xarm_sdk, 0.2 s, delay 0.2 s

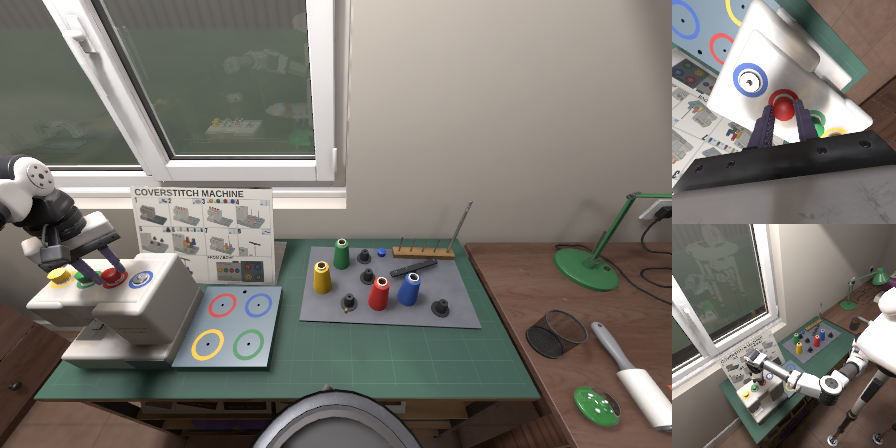R 563 476 246, 0 -1 -100, -77 64 0, 28. Base. Head 0 42. Camera 254 0 659, 74 0 -67, 0 -100 0
arm.set_servo_cartesian([563.3, 475.7, 245.5, -179.8, -0.3, -129.8])
arm.set_gripper_position(217)
base.move(0.0, 0.0, 0.0)
head.move(0.0, 41.9)

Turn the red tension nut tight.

arm.set_servo_cartesian([562.2, 475.6, 245.6, -179.8, 0.0, -182.4])
arm.set_gripper_position(165)
base.move(-0.3, -0.2, 0.0)
